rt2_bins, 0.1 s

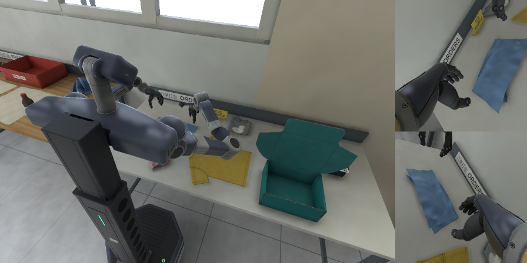R 540 -137 141, 0 0 -100, 83 55 0, 55, tips 15 11 125, 21 82 125, 4 82 126, -12 83 121, -28 85 109. L 586 144 140, -1 0 -100, -83 56 1, 55, tips 15 -12 125, 21 -82 126, 4 -82 126, -13 -83 121, -27 -84 109. Base. Camera -417 -473 923, 72 22 -66, 33 -94 4

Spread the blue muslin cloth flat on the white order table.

0 127 128 128 129 128 130 109 128 128 128 128 128 128 128 128 128 128 128 128 128 128 128 128 129 128 128 128 128 110 128 128 128 128 128 128 128 128 128 128 128 128 128 128 128 128 128 128
